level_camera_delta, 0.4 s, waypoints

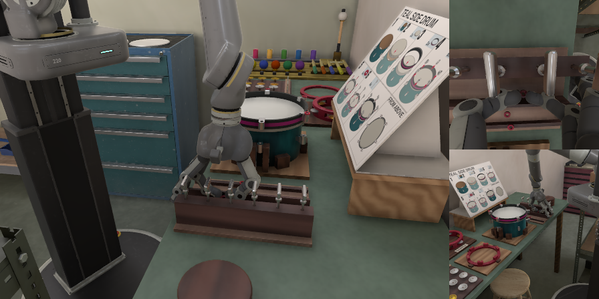R -12 437 596, -5 99 -9, -97 -3 25, 7, tips 0 -17 158, 30 101 173, 0 13 160, -30 101 173. Base. Camera 468, -1 47 88, 100 2 0

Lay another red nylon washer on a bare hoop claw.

R504409605496461501493t500503499i500500500m500495498r500500500 B500500500
